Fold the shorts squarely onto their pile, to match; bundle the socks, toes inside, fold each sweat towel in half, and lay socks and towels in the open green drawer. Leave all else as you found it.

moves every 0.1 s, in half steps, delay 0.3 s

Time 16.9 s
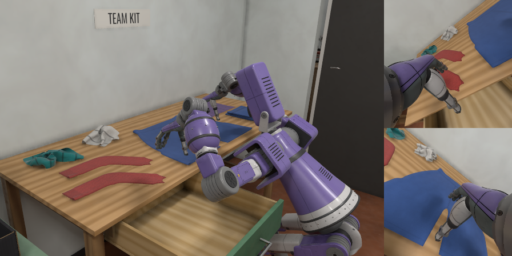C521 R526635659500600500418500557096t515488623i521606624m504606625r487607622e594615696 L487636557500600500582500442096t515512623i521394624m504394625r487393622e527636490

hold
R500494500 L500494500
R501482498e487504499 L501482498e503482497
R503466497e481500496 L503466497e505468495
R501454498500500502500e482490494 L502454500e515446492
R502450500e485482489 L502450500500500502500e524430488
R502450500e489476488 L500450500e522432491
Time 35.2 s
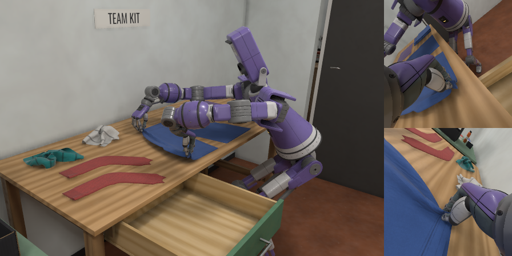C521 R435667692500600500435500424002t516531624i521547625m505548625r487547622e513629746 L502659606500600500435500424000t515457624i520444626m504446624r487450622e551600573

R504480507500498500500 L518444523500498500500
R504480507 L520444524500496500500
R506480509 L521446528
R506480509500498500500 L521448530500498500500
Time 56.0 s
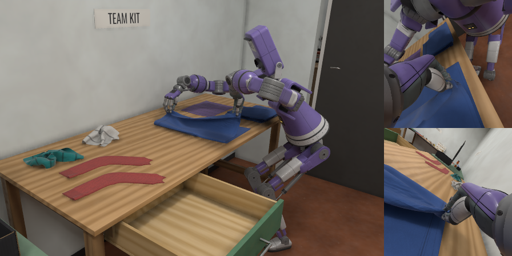C521 R473657743482595476445470422001t516532624i522548625m502547625r487547622e553635814 L570646699492599489457487411000t515457624i520443626m504446624r487450621e590590617

R510520516495500505500 L521544530507498496500
R512522518493500504500 L523546530509498494500
R512522516493500504500 L521544528509498494500
R510522516495500503500 L521544528507498496500
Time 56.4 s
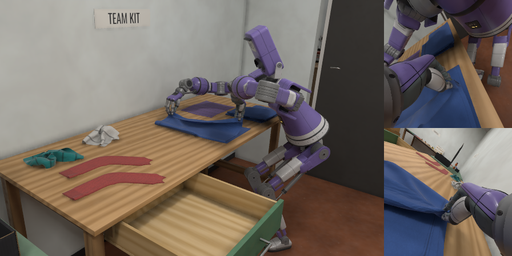C521 R476662746479594472446465423001t516532624i522548625m502547625r487547622e557638819 L575656706496600494457493410000t515457624i520443626m504446624r487450621e586593620

R509518512495498503500 L516536523505498497500
R507512511 L512526518503498497500
R503506505 L506514509
hold
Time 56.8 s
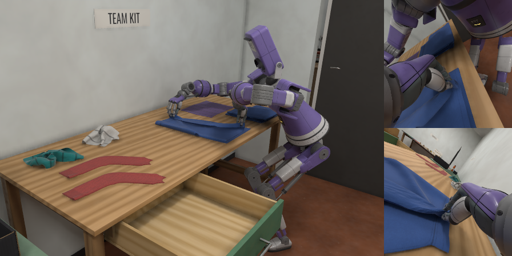C521 R478665749477592468447461425001t516532624i522548625m502547626r487547622e562640822 L579664711499600499459499409000t515457624i520443626m504446624r487450621e581597622

hold
hold
hold
hold
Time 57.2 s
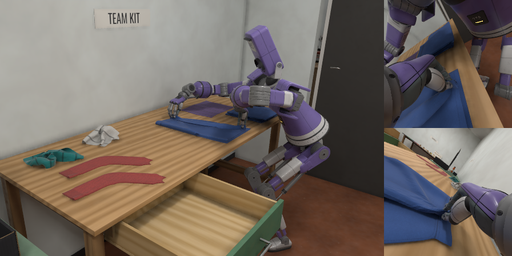C521 R478667750477592467448460425001t516532624i522548625m502547626r487547622e562641823 L580666713500600500459500409000t515457624i520443626m504446624r487450621e580598623

Rt503535485
Rt502528489i498487494m502496496r499505501 Lt503476488i500515493m500503498r500496501
Rt500508497i499506500m501511500r499517501 Lt501500497i501499498m500491500r499485501
Rt499489500i500521501m500523500r498525500 Lt500521501i500485500m500484501r500481500
Rt499484501i502525500m500524501r501519500 Lt500526501i499483499m500486501r500480499
Rt499482501i501522499m502517500r502509499 Lt500524501i499484500m500486501r501488499
Rt500492500i500510499m502508499r501506499 Lt500510500i500493500m500493500r500493500
Rt500498500i500502500 Li500498500
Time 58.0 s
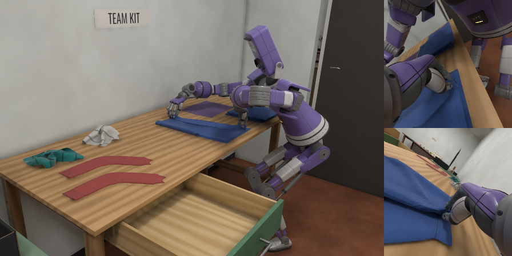C521 R478666750477592467448460425026t515525624i521566626m503568626r486570622e562641823 L580666713500600500459500409025t515472624i521431626m504432625r487431622e580598623

Rt500501500 Lt500499500r500499500
Rr500501500
hold
hold
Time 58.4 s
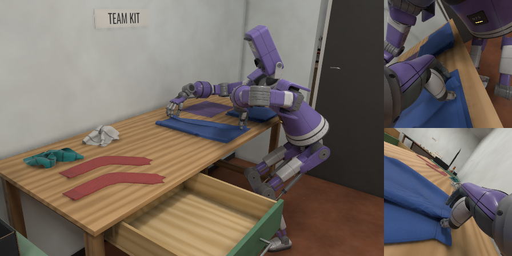C521 R478667750477592467448460425043t515518625i521576625m504576625r487575621e562641823 L580666713500600500459500409042t515482624i521425625m504425625r487425622e580598623

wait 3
R503496503 L500494500
R506490509502500500500 L498484500
R509478514503502497500 L496472501502500501500e507494496
R512468516507502494500 L496464501502498501500e511490493
R513462511508504492500 L496458499500496500500e512486491
R512460506510506490500 L495456497500496500500
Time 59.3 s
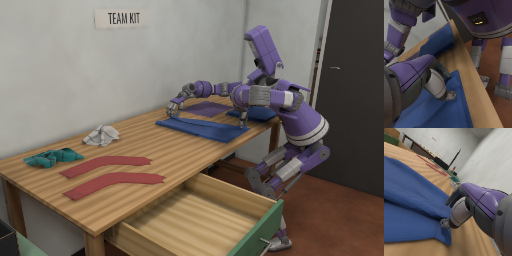C521 R479664751477592468447461425042t515518625i521575625m504576625r487575621e563639824 L580663713500600500459500409041t515481624i521425625m504425625r487425621e581597622

R513456501512506489500 L493458496500494500500
R514456499512506489500 L492462492500494500500
R515458494512506489500 L490464490500496500500
R515460492512506491500 L491466490500496500500
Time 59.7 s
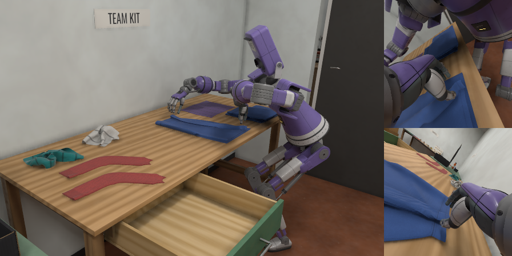C521 R482657753482595475443469424042t515518625i521575625m504576625r487575621e562634825 L579655713500600501461501408041t515481624i521425625m504425625r487425621e584594621

R511466493509504494500e488476494 L492474492500496500500
R509472494507504494500 L494480491500496500500
R505486497 L497490497
hold
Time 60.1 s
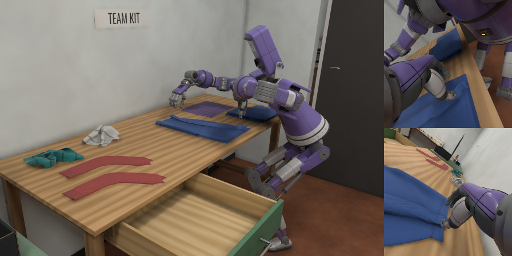C521 R485648752488598484438480424042t515518625i521575625m504576625r487575621e559629823 L577648711499600501465500406041t515481624i521425625m504425625r487425621e587591619

L500500500
hold
R500500498t500498500i500502500m500501501r500502500
R504500489503496497500t500493500i500507500m500507501r500508500
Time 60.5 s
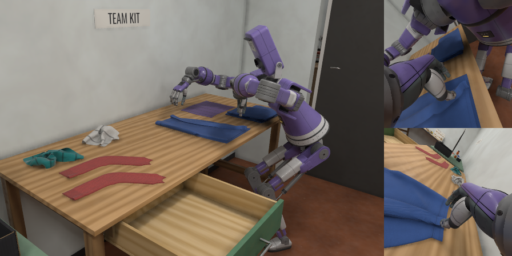C521 R486646752490598486436483425042t515518625i521575625m504576625r487575621e558628823 L576646710500600501466501406041t515481624i521425625m504425625r487425621e588591618

R509500477509494494500t500487500i500512500m500512500r500513500
R516504463516490490500i500511500m500511500
R522508452524484486500
R526512451527482485500
R525516455527482485500
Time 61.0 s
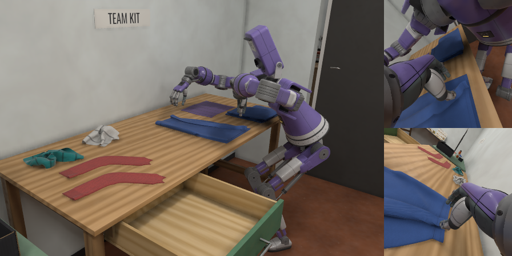C521 R487646749493599490438487422060t515509625i521585626m504585626r487585622e555627819 L576646710500600501466501406041t515481624i521425625m504425625r487425621e588591618

R522522464527484485500
R519524469527484484500
R517528476527482484500
R516530480525482486500
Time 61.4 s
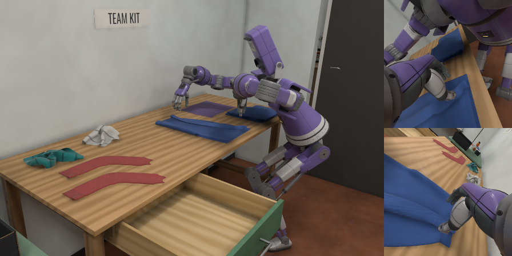C521 R493650740505599511450512414068t515505625i521589625m504589626r487589621e547625808 L576646710500600501466500406041t515481624i521425625m504425625r487425621e588591618

R514540489520488489500
R513550495513492493500
R511550502
R509540504e507512513
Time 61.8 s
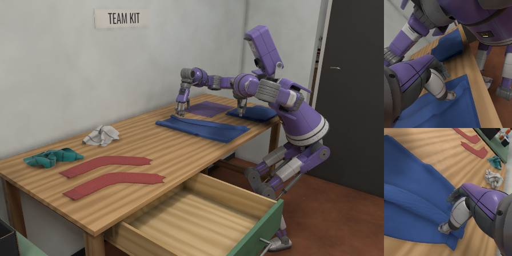C521 R497657736513595529462532413068t515505625i521589625m504589626r487589621e542624798 L576646710500600501466500406041t515481624i521425625m504425625r487425621e588591618

R503520503
R502508501
hold
hold
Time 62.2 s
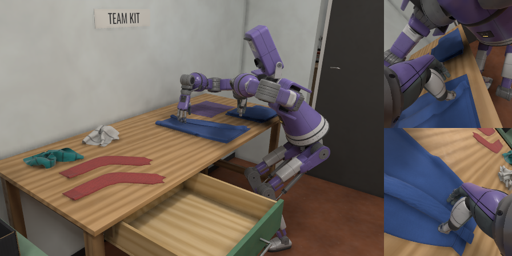C521 R499665737514594532464535413068t515505625i521589625m504589626r487589621e543627800 L576646710500600501466501406041t515481624i521425625m504425625r487425621e588591618

R502500508
R506500517
R510500526
R512500534
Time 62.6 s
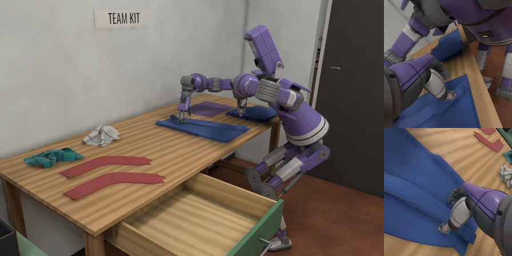C521 R499665737513594531464534413068t515505625i521589625m504589626r487589621e543627800 L576646710500600501466501406041t515481624i521425625m504425625r487425621e588591618

R513500538
R513500538
R515500538
R515500538
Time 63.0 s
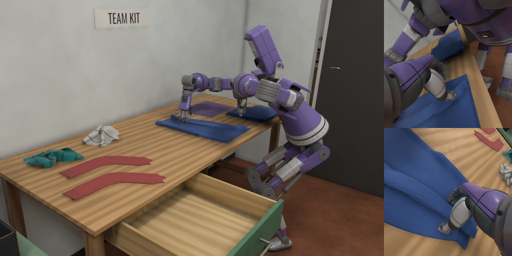C521 R501665743513594531464534413068t515505625i521589625m504589626r487589621e546628806 L576646710500600501466501406041t515481624i521425625m504425625r487425621e588591618

R515500538
R512500536
R513500538
R515500538
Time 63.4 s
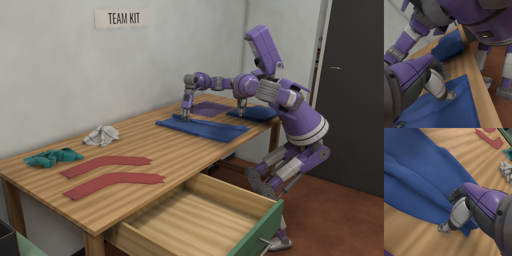C521 R505665752513594531464534413068t515505625i521589625m504589626r487589621e550628813 L576646710500600501466501406041t515481624i521425625m504425625r487425621e588591618

R515500538
R515500538
R513500538
R515500538
